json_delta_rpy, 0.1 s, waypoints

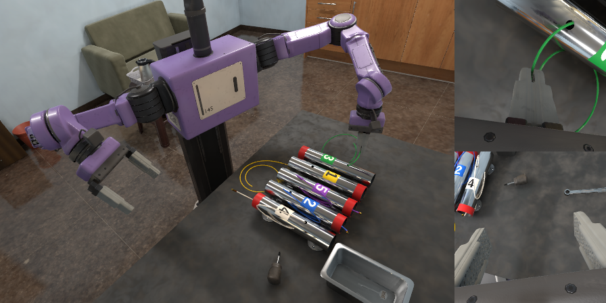R 411 -392 309, 58 40 -71, 57 -82 1, 94. L 509 278 94, 7 -8 -99, -82 -57 -1, 2. Base. Camera 881 -415 737, -67 36 -65, 56 82 -13

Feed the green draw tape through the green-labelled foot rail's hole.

{"right": {"position": {"x": 0.3, "y": 0.3, "z": -0.4}, "rotation": {"roll": 0.3, "pitch": -0.2, "yaw": 0.5}}, "left": {"position": {"x": 6.9, "y": -36.0, "z": -9.4}, "rotation": {"roll": 12.1, "pitch": 9.0, "yaw": -19.5}, "grip": 0.00}}
